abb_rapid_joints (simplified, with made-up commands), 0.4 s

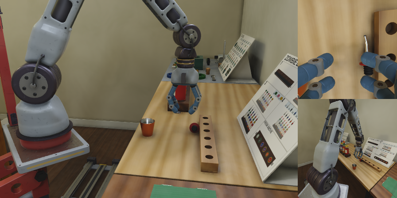R joints 24 22 117 -1 42 25, 739 -198 82, -1 -1 -100, 66 -75 0, 36, tips 18 -26 146, 18 26 147, -18 26 146, -18 -26 146. Torso joints 328. Base. Camera 148 -830 400, 54 78 -31, 82 -57 -1
MoveAbsJ [24.3,21.8,116.5,-1.1,41.7,25.4], v10, fine, tool0;
g_MoveTo 36.1;
Set_thumb [18.4,-25.9,146.4];
Set_index [18.4,26.2,146.8];
Set_middle [-18.4,26.3,146.4];
Set_ring [-18.4,-26.3,146.4];
Set_torso [328.1];
Set_base [0.0,0.0,0.0];

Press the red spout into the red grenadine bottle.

MoveAbsJ [24.9,22.1,116.0,-1.0,42.1,39.2], v20, fine, tool0;
g_MoveTo 54.2;
Set_thumb [18.4,-35.9,146.4];
Set_index [18.4,35.9,146.8];
Set_middle [-18.4,35.1,146.5];
Set_ring [-18.4,-35.1,146.4];
Set_base [-0.1,0.1,0.0];
